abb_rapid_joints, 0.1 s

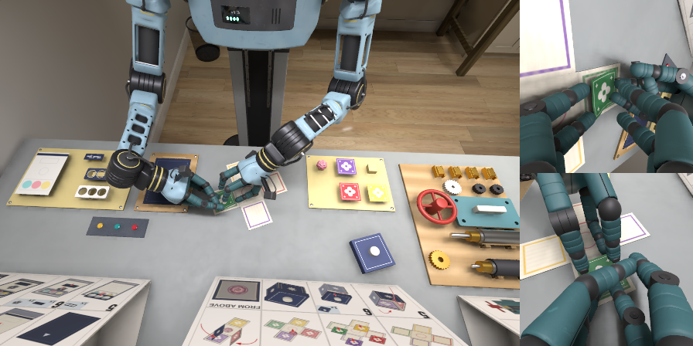R joints 16 16 -10 88 -108 90 -166, 469 -84 834, -1 81 -58, 100 2 0, 0, tips 19 23 123, 19 32 139, -19 10 140, -19 -10 139. L joints 12 11 -34 105 38 -69 150, 452 -45 830, 28 -65 -70, 28 -65 71, 28, tips 19 20 131, 19 -25 130, -19 -20 131, -19 20 131. Torso joints 688. Base. Camera 744 50 1445, -50 -3 -87, -5 100 0
T_ROB_R: MoveAbsJ [16.1,15.7,-10.3,88.1,-108.5,89.5,-166.0], vmax, fine, tool0;
T_ROB_R: g_MoveTo 0.0;
T_ROB_R: Set_thumb [18.6,22.7,123.1];
T_ROB_R: Set_index [18.6,32.3,139.2];
T_ROB_R: Set_middle [-18.6,10.1,139.6];
T_ROB_R: Set_ring [-18.6,-10.1,139.3];
T_ROB_L: MoveAbsJ [11.7,10.8,-33.6,105.1,38.3,-68.5,149.8], vmax, fine, tool0;
T_ROB_L: g_MoveTo 28.3;
T_ROB_L: Set_thumb [18.6,19.9,131.4];
T_ROB_L: Set_index [18.6,-24.6,129.8];
T_ROB_L: Set_middle [-18.6,-20.2,130.7];
T_ROB_L: Set_ring [-18.6,20.0,130.6];
Set_torso [687.7];
Set_base [0.0,0.0,0.0];

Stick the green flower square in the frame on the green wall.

T_ROB_R: MoveAbsJ [16.1,15.6,-10.6,87.5,-108.9,89.3,-166.3], vmax, fine, tool0;
T_ROB_R: Set_thumb [18.6,28.2,118.5];
T_ROB_R: Set_index [18.6,21.6,138.3];
T_ROB_R: Set_middle [-18.6,9.3,139.4];
T_ROB_R: Set_ring [-18.6,-10.0,140.3];
T_ROB_L: MoveAbsJ [11.1,12.6,-32.3,107.3,39.9,-70.0,149.4], vmax, fine, tool0;
T_ROB_L: g_MoveTo 29.1;
T_ROB_L: Set_thumb [18.6,17.3,130.9];
T_ROB_L: Set_index [18.6,-24.7,131.3];
T_ROB_L: Set_middle [-18.6,-18.7,131.2];
T_ROB_L: Set_ring [-18.6,19.0,131.1];
Set_base [0.1,-0.2,0.0];
